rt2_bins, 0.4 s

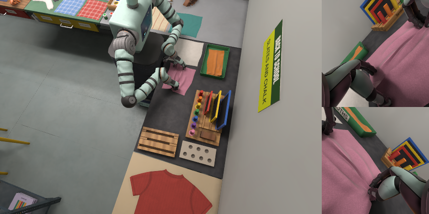R 350 -230 12, 1 -1 -100, 100 -2 1, 0, tips 14 32 103, 18 42 103, 3 38 105. L 335 -39 12, 1 0 -100, -100 3 -1, 68, tips 14 4 104, 18 -76 105, 3 -77 105. Base. Camera 467 -766 1049, -16 32 -93, 96 29 -6

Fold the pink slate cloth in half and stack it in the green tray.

0 128 128 128 128 128 128 255 128 128 128 128 128 128 128 128 128 128 128 128 128 128 128 10 128 131 128 128 125 128 128 122 128 128 128 128
